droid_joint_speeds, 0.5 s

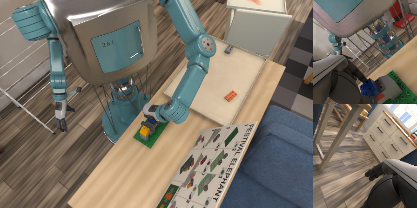R joints -56 -12 19 118 -8 -22 31, 90 -346 695, 0 0 -100, 77 -64 0, 96, tips 15 -12 123, 21 106 124, 4 106 125. L joints 63 8 -73 70 93 -92 -94, 387 -1 860, -1 -1 -100, 88 48 -1, 17, tips 15 -25 124, 16 -70 125, 7 -45 62. Torso joints 332. Base. Camera 754 -171 1658, -46 24 -86, 50 87 -3

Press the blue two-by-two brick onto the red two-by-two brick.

[0.00, 0.00, 0.00, 0.00, 0.00, 0.00, 0.00, 0.00, 0.000, 0.000, 0.000, 0.000, 0.000, 0.000, 0.000, 0.000, 0.000, 0.07, 0.03, 0.06, 0.13, 0.06, -0.08, 0.13, 0.71, 0.000, 0.018, 0.000, 0.000, -0.018, 0.000, 0.000, 0.001, 0.014, 0.000, 0.000, 0.000, 0.000]
